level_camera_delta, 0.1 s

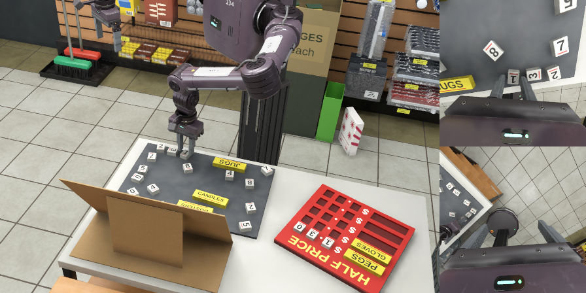R -336 754 1502, 0 100 0, -63 0 77, 110. L -65 1041 1300, 0 100 0, -86 1 51, 33. Base. Camera 1084, 3 62 78, 100 -5 0

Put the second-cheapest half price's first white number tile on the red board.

R500500500 L500510500500500500500 B500500500
